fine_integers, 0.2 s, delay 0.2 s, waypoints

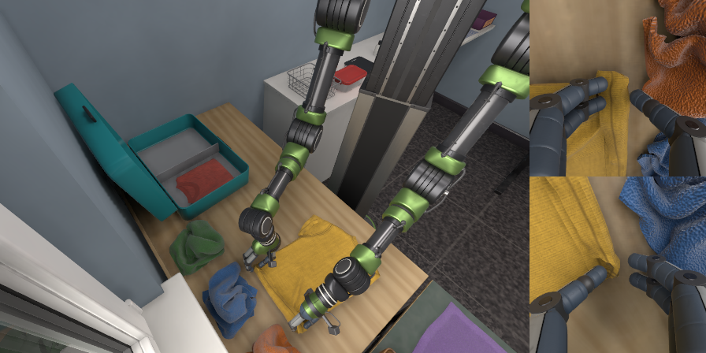R 583 -209 32, 31 -14 -94, 66 -68 32, 23, tips 0 -20 146, 12 19 147, -12 19 147. L 682 -6 35, 31 -14 -94, 77 -54 34, 24, tips 0 22 146, 12 -19 147, -12 -19 146. Base. Camera 909 -42 942, -58 -27 -77, -46 89 3
58331,-20881,3164,26448,11028,3499,2262,0,-2043,14599,1152,1917,14674,-1151,1941,14688,68234,-605,3474,25162,13367,3040,2363,0,2153,14550,1151,-1894,14655,-1152,-1947,14644,0,0,0

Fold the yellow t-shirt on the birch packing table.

60178,-21926,3258,26631,10674,3530,2246,0,-2089,14627,1152,1900,14699,-1152,1989,14707,70442,-1891,3567,25273,13414,2932,2224,0,1973,14567,1151,-1999,14704,-1152,-1895,14661,-5,12,3
